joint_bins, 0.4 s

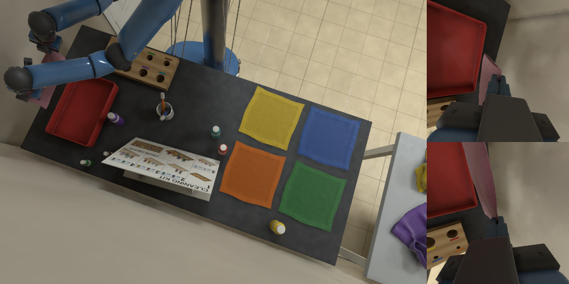R joints -36 42 78 -30 -108 -30, 625 48 257, 40 -30 -87, 69 -52 50, 4. L joints 6 45 73 20 -95 53, 744 206 257, 39 -30 -87, 70 -52 49, 6. Torso joints 703. Base. Camera 223 813 1188, -7 -16 -98, -92 39 0

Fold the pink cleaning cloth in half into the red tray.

128 128 128 128 128 128 4 128 129 127 128 128 128 20 99 128 128 128
